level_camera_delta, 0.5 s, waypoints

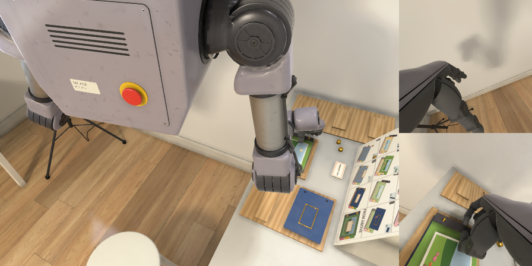R 351 855 766, 0 100 2, 60 -2 80, 6, tips 15 30 109, 22 57 110, 5 45 63, -12 43 55, -28 40 51. L -374 726 1042, 0 100 0, -29 0 -96, 96, tips 15 12 123, 26 -105 124, 5 -106 125, -16 -106 122, -40 -102 103. Base. Camera 1619, -4 73 69, 100 5 0

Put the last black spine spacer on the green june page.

R501503500500500500494t501506498i500494497m500500500r500500500l500500500 L500500500 B500500500
